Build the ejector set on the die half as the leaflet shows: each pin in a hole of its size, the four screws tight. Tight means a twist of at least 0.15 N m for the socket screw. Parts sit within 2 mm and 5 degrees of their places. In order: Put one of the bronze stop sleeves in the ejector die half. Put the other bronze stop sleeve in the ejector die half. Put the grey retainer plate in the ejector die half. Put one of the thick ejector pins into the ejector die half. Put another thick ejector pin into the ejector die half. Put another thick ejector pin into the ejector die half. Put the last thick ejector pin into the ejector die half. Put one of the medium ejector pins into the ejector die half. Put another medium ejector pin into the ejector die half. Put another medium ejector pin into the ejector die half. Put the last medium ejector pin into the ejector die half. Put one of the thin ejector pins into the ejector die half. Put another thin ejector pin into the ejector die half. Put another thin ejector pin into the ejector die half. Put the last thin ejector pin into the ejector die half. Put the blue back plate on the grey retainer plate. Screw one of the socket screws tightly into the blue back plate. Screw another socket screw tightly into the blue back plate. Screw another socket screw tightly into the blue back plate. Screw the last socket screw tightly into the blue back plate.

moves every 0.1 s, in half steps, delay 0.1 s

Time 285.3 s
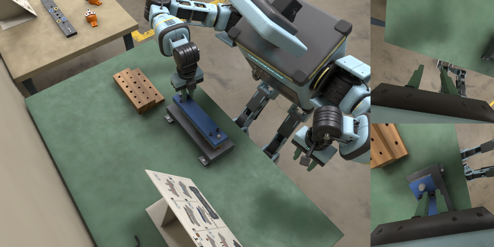C555 R499728438500600500584500554017e471679509 L592717361500600500435500576042e662689347

R500500500501382498500
R500500500501382498500e496518494
R500500500500380500500
R500500500500380500500
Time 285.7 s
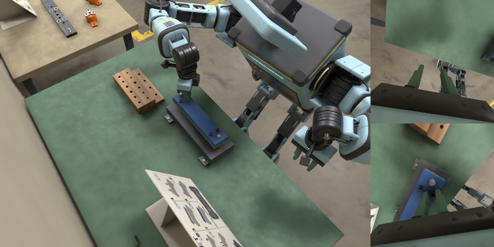C555 R499728437500600500510500599017e470682508 L592717361500600500435500576042e662689347

R500500500501382498500e497514496
R500500500501382498500
R500500500498382499500
R500500500498382499500e498516495
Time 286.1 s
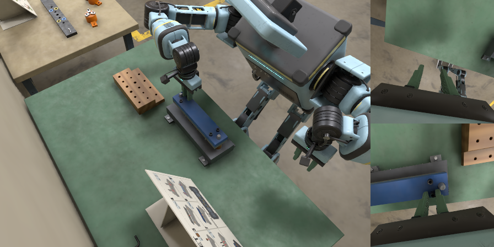C555 R499728437500600501429499570017e469686507 L592717361500600500435500576042e662689347

R500500500500382500500
R500500500500416500500
R500502500500466500500
hold
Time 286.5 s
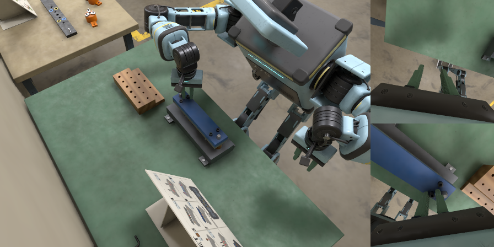C555 R499728438500600500400500507017e469690506 L592717361500600500435500576042e663688347

hold
R500500500502550501483e502488501
R500500500502600501500
R500498500500618500500e503478508
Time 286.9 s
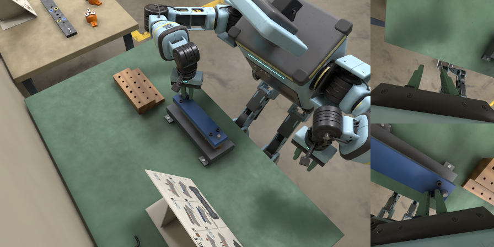C555 R499728437499600501405499532012e469689506 L592717361500600500435500576042e662689347

R500498500500618500500
R500498500499618502500
R500498500499618502500
R501498498500620500500e505478504
